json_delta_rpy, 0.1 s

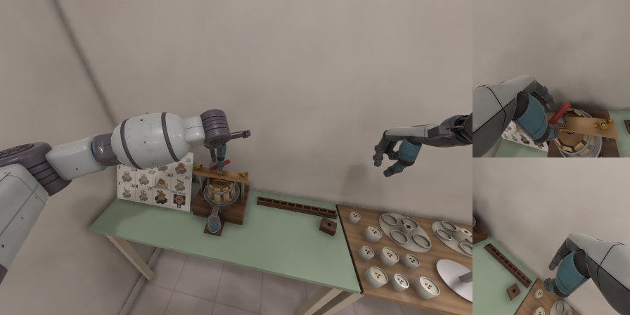R 593 -401 404, 0 1 -100, 100 9 0, 11, tips 22 36 153, 23 80 155, 8 54 93. L 692 142 291, 0 0 -100, -91 -41 0, 40, tips 21 -28 153, 34 -88 155, 9 -88 154. Base. Head 6 38. Camera 155 9 746, 78 8 -62, 11 -99 0

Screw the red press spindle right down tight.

{"left": {"position": {"x": 0.0, "y": 0.0, "z": -3.0}}}
